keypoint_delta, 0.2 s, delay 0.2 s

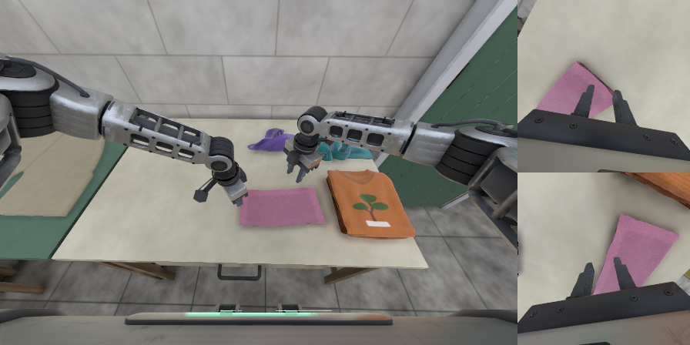R 124 472 360, -6 100 -5, 55 -1 -83, 37. L -73 482 275, 6 100 5, -55 -1 83, 34. Base. Head 0 52. Camera 1335, 0 79 62, 100 0 0

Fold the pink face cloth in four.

R465500507486499482508499501 L497499479492500499513500518 B500500500
